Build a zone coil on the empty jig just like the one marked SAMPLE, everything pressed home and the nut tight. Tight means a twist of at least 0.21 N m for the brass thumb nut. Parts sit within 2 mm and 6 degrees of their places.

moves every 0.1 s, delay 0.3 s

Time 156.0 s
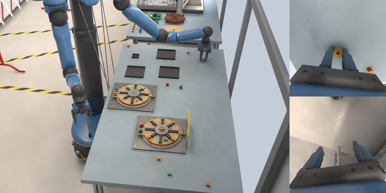C540 R409840592500600500591500543086e382803664 L612824736500600500406500534029e533778739

L486502477
L493504489
hold
hold
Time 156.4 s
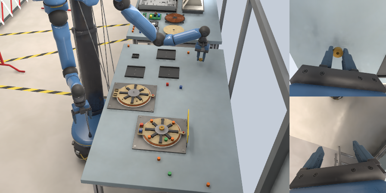C540 R409841592500600500591500543086e382803664 L603819721500600500405500531029e527783733

hold
L499498500
R499496500e500496500 L500495500e500496500
R500490500e500490500 L500490500e500490500
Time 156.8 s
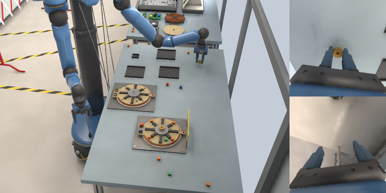C540 R409840592500600500590500543086e382803664 L603820720500600500405500531029e527783733

R500484500e500484500 L500484501e500484500
R500479500e500481500 L500479501e500480500
R499474500e500479499 L500474500e501478500
R499475500e500479499 L499474500e501478500
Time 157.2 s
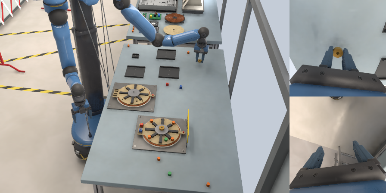C540 R409837592500600500591500543086e382799664 L603817720500600500405500531029e527779733

R500477500e500479499 L499476500e501479500
R500479500e500480500 L500479500e500479500
R500479500e500480500 L500479500e501479500
R500481500e500480501 L500481500e500480500
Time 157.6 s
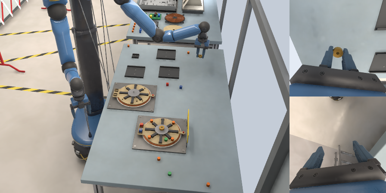C540 R409825592500600500591500543086e382790664 L602805720500600500405500531029e527770733

R500480500e500480500 L500480500e500480500
R500480500e500480500 L500480500e500480500
R500481500e500480501 L500480500e500480500
R500480500e500480500 L500480500e500480500
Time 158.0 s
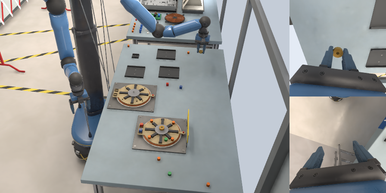C540 R409818592500600500591500543086e382781664 L603797720500600500405500531029e527761733

R500480501e500480500 L499480500e500480500
R500480500e500480501 L499480500e500480500
R499484500e499480501 L500483500e499480500
R499490500e499484502 L500489500e499485500
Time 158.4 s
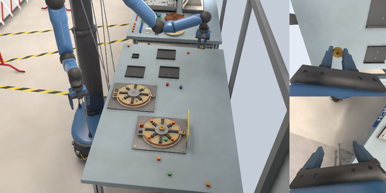C540 R409809592500600500591500543086e382772664 L603788720500600500405500531029e527752733

hold
hold
hold
hold
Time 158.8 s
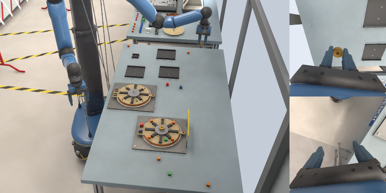C540 R409803592500600500591500543086e382766664 L603782720500600500405500531029e527745733

hold
B500499501
B502496505
R500499500 B506490514
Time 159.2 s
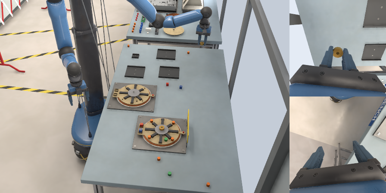C540 R409803592500600500591500543086e382766664 L603782720500600500405500531029e527746733

B510484524
L499499498 B513477532
B517471540
B521466549
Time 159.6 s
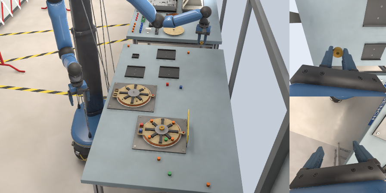C540 R412802590500600499589501545086e383766659 L601783724500600500404500528029e524746734

B524461556
B527456562
B529453568
B532450574
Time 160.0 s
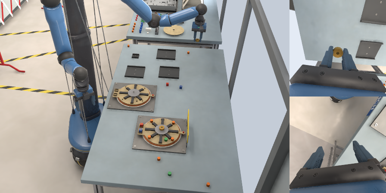C540 R426803575500600500581500559086e386766641 L592782737500600500401500512029e515746735

B533448576
B535446578
B535446580
B536445581
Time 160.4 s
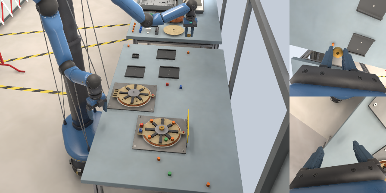C540 R446803561500600500568500573086e396766614 L578782752500600500400500493029e501746735

B535446578
B534447577
B532450574
B530453569
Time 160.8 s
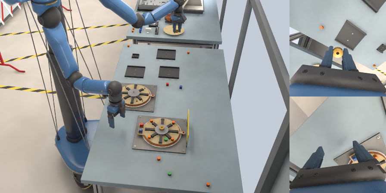C540 R475803549500600500549500587086e413766589 L557782766500600500405500469029e486746731

B527456564
B524460558
B522465551
B518470543
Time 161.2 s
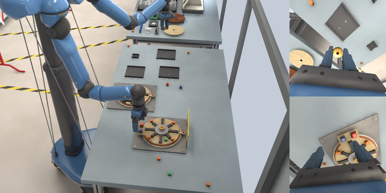C540 R503803544500600500528500596086e433766570 L535782774500600500414500449029e474746725

B514475535
B510481527
B507488517
B503495508
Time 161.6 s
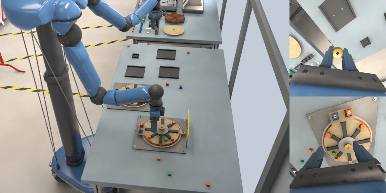C540 R524803545500600500512500599086e448766561 L519782777500600500423500436029e467746720

hold
hold
hold
hold
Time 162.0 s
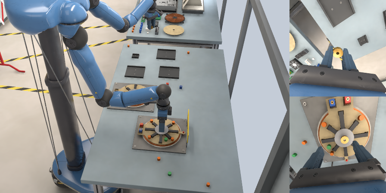C540 R528803546500600500509500600086e452766559 L515782777500600500425500433029e466746719

hold
hold
hold
hold
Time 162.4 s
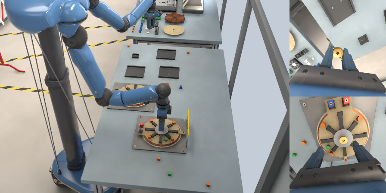C540 R528803547500600500509500600086e452766559 L515782778500600500425500433029e466746719

L497502489501500499500
L495505475503500497500
L494507463508501492500
L493507454512502488500
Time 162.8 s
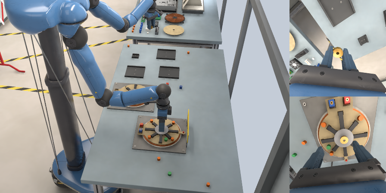C540 R528803546500600500509500600086e452766559 L515782777500600500425500433029e465747717

L491509447509503491500
L489510444502503496500
L489511445499504499500
L489512445499504500500
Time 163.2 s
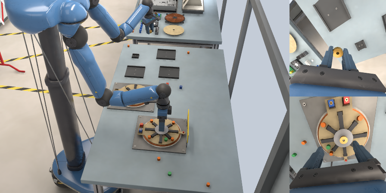C540 R528803546500600500509500600086e452766559 L512786757514598514425520437029e452762697

L489511444498504500500
L489511444498505500500
L489511443498505499500
L488510442498505499500
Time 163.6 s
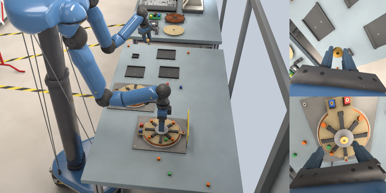C540 R528803546500600500509500600086e452766559 L507791732516598513422520441029e440768682

L488510443497505499500
L489511444497504499500
L489512444497504499500
L489512443496505500500
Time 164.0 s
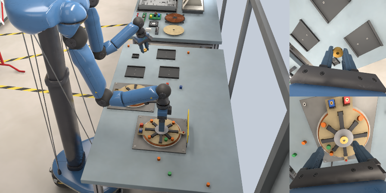C540 R528803546500600500509500600086e452766559 L503795710518598510418521446029e425770671

L489511443495505500500
L489511443496505500500
L489511442496505500500
L489511442495505500500
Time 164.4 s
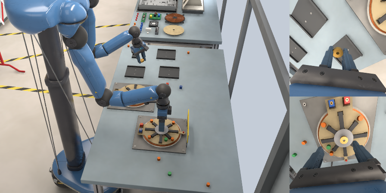C540 R528803546500600500509500600086e452766559 L498800685519598504415519451029e411769669

L489511443495505501500
L488512443495504502500
L487513444499503510500
L486514448504502517500
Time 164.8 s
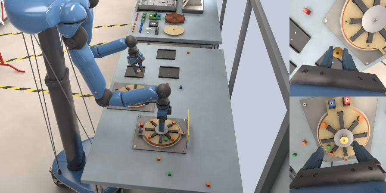C540 R528803546500600500509500600086e452766559 L493804660520598498412517456029e406768676

L489514460505501514500
L494513474502500507500
L497508487500500503500
hold
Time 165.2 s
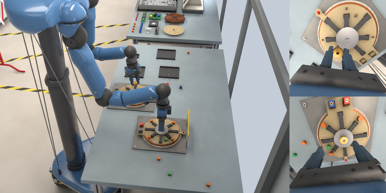C540 R527803546500600500509500600086e452766559 L488810637504600499408504460029e419770676

hold
hold
L502501499
L503503499
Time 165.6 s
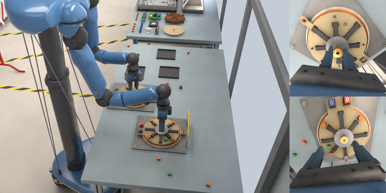C540 R528803546500600500509500600086e452766559 L486813632500600500408500460029e421770675

L502504499
L500505500
L499506500
L499508501
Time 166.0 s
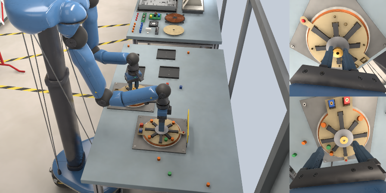C540 R528803546500600500509500600086e452766559 L487814632500600500408500460029e421770675

hold
L499509501
hold
hold
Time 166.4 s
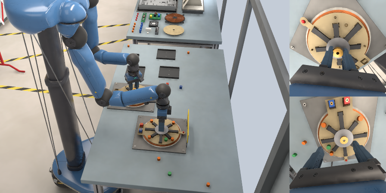C540 R527803546500600500509500600086e452766559 L487814632501600500408500460029e421770675

L498501501
L498495501
L500493501
hold
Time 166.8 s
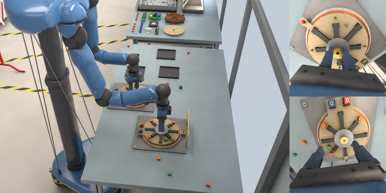C540 R527803546500600500509500600086e452766559 L487815632500600500408500460029e421770675

hold
hold
L499501499
L499502499
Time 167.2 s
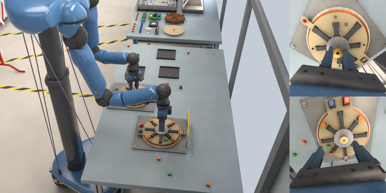C540 R528803546500600500509500600086e452766559 L487813632500600500408500460029e421770675

L500504500
L500505500
L499506500
L499506500
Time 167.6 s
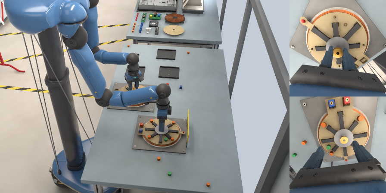C540 R528803546500600500509500600086e452766559 L487814632500600500408500460029e421770675

L500504500
hold
hold
L500500499500522500500
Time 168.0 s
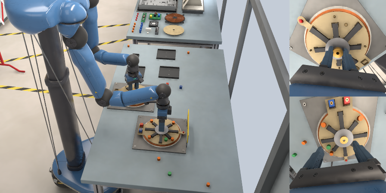C540 R528803546500600500509500600086e452766559 L487816632500600500408500460029e420770675

L500500499500543500500
L500500499500550500500
L500500499500552500500
L500500499500552500500
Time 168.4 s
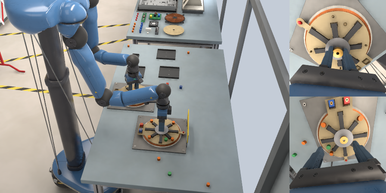C540 R528803546500600500509500600086e452766559 L487816632500600500400500491029e420770675

L500500499500551500500
L500500499500551500500
L500500499500552500500
L500500499500552500500
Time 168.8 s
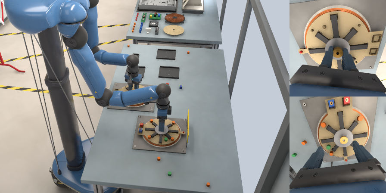C540 R528803546500600500509500600086e452766559 L487816632500600500417500556029e420770675

L500500499500552500500
L500500499500552500500
L500500499500552500500
L500500499500552500500
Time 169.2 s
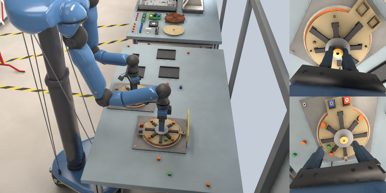C540 R528803546500600500509500600086e452766559 L487816632500600500480500598029e420770675

L500500499500551500500
L500500499500552500500
L500500499500552500500
L500500499500552500500
